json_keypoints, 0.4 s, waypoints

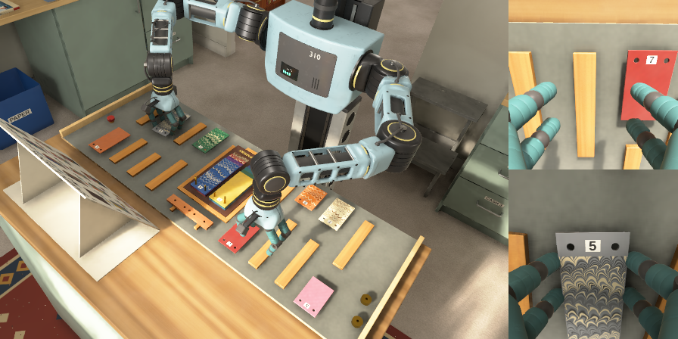R 404 -303 27, 0 0 -100, 13 -99 0, 53, tips 18 -35 131, 19 35 131, -19 35 131, -19 -35 131. L 578 217 82, 0 0 -100, 1 -100 0, 63, tips 19 40 131, 19 -39 131, -19 -39 131, -19 39 131. Base. Camera 1044 506 862, -57 -40 -71, -63 78 6
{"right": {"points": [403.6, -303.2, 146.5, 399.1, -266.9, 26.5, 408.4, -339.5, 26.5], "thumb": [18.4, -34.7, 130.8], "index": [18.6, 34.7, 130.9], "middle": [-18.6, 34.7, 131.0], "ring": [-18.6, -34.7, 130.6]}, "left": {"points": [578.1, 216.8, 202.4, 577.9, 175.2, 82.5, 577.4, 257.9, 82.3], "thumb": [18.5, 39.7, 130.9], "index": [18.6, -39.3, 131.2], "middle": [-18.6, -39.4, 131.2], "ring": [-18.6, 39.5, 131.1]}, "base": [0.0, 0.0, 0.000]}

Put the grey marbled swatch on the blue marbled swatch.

{"right": {"points": [413.5, -267.1, 200.9, 410.4, -238.0, 81.0, 416.7, -295.9, 80.9], "thumb": [18.4, -26.7, 130.1], "index": [18.6, 21.6, 129.0], "middle": [-18.6, 21.6, 129.1], "ring": [-18.6, -21.8, 128.7]}, "left": {"points": [578.0, 216.8, 202.6, 577.8, 174.8, 82.7, 577.3, 258.1, 82.5], "thumb": [18.5, 39.9, 130.9], "index": [18.6, -39.7, 131.2], "middle": [-18.6, -39.7, 131.2], "ring": [-18.6, 39.8, 131.1]}, "base": [-0.1, 0.0, 0.000]}
